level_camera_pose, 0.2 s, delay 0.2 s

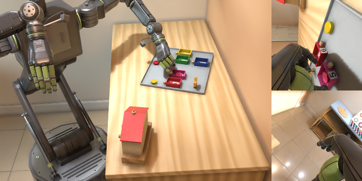R -314 639 915, 0 100 0, 28 0 -96, 96, tips 15 -12 123, 21 106 124, 4 106 125, -13 107 122, -28 104 102. L 144 950 1415, 62 76 -17, 27 0 96, 36, tips 15 -11 124, 15 -82 125, 7 -44 75, -10 -40 66, -22 -39 60. Base. Camera 1000, -3 61 79, 100 4 0
R422660479500600500528500404096t500500500i500500500m500500500r500500500l500500500 L536737604562576483527500596036t500500500i500500500m500500500r500500500l500500500 B500500500

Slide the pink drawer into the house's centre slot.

R422660479500600500528501404096 L537743603562576483527500596016t500496500i500505500m500500499l500499499
